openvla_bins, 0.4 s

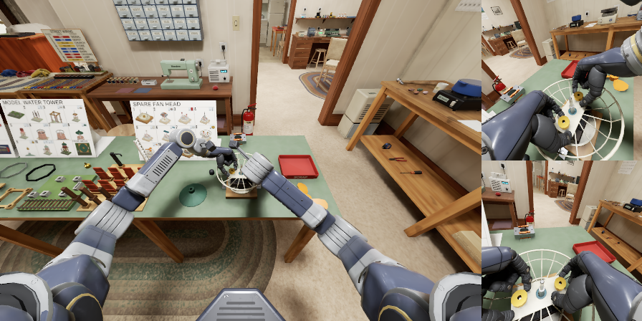R 41 42 663, -32 45 84, 64 -55 54, 17, tips 15 24 124, 15 69 125, 6 44 74, -10 40 66, -21 39 60. L -39 42 665, 33 83 44, -65 54 -54, 17, tips 15 -24 124, 15 -69 126, 7 -44 75, -10 -40 66, -22 -39 59. Base. Head 0 45. Camera 609, -1 -71 -71

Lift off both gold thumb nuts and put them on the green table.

128 128 128 128 128 128 25 128 132 128 128 125 128 128 128 128 128 128 128 128 128 128 128 128 128 128 128 128 23 128 124 128 128 134 128 128 128 128 128 128 128 128 128 128 128 128 128 128 128
